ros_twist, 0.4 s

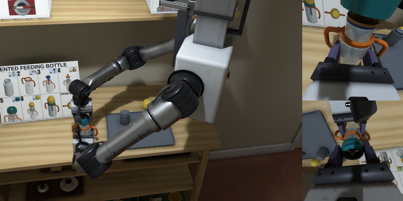R 509 90 163, 0 0 -100, 88 48 0, 57. L 509 92 59, 38 -91 -14, -92 -39 0, 59. Base. Camera -95 1052 1253, 21 -72 -66, -95 -32 5

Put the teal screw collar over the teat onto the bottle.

right_twist: {linear: {x: 0.000, y: 0.000, z: -0.008}, angular: {x: 0.00, y: 0.00, z: 0.00}}
right_gripper: {position: 0.047}
left_twist: {linear: {x: 0.000, y: 0.000, z: 0.000}, angular: {x: 0.00, y: 0.00, z: 0.00}}
left_gripper: {position: 0.049}
cmd_vel: {linear: {x: 0.000, y: 0.000}, angular: {z: 0.000}}
